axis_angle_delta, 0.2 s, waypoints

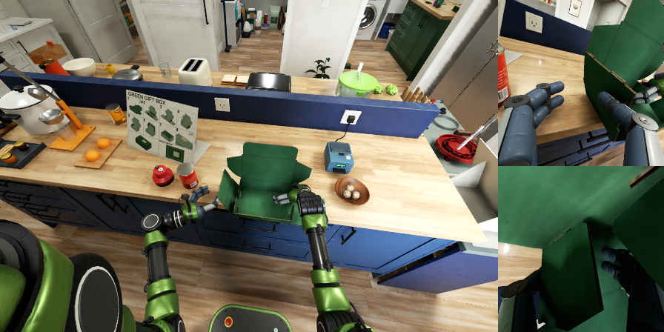R 617 -61 933, 41 59 -70, -77 63 8, 60, tips 0 -39 146, 12 38 146, -12 38 147. L 527 224 1007, 89 -41 -18, -37 -90 23, 50, tips 0 34 145, 12 -33 146, -12 -33 147. Base. Head 8 50. Camera 105 12 1711, 64 9 -77, 14 -99 0

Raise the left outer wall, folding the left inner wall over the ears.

right position: -0.1 -0.2 -1.2; rotation: -0.96 -0.29 -0.02 1.7; gripper: 4.5; thumb: 0.0 0.2 0.0; index: 0.0 -1.0 0.0; middle: 0.0 0.0 0.0
left position: 0.7 -3.6 0.8; rotation: -0.98 -0.08 0.16 9.7; gripper: 5.1; thumb: 0.0 0.0 0.0; index: 0.0 0.0 0.0; middle: 0.0 0.0 0.0
base: 0.0 0.0 0.0
